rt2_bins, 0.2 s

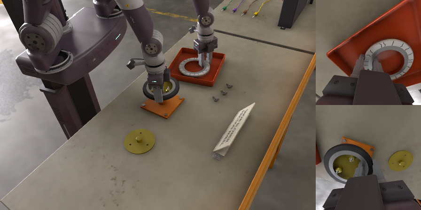R 379 -66 95, 1 1 -100, 31 -95 0, 27. L 447 291 18, 1 0 -100, -67 -74 0, 27. Base. Camera 724 -712 750, -35 63 -69, 91 40 -9

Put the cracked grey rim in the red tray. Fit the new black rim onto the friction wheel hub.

0 128 128 128 127 128 128 140 128 128 128 129 127 128 146 128 128 128
